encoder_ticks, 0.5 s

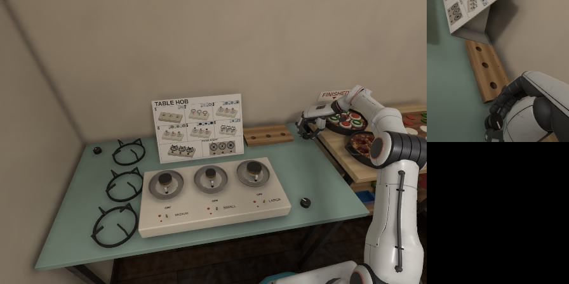R joints 29 47 56 15 79 -106, 754 -237 54, 1 -1 -100, 74 67 0, 29, tips 22 39 176, 34 90 178, 9 90 177, -14 59 80, -31 59 73. Torso joints 373. Base. Camera 25 422 762, 73 -15 -67, -21 -98 0
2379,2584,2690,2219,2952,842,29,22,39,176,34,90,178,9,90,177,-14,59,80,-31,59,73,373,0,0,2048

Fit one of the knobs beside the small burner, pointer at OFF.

2354,2429,2840,2187,3045,716,14,23,51,174,33,83,176,9,85,176,-14,61,79,-30,59,73,373,0,0,2048
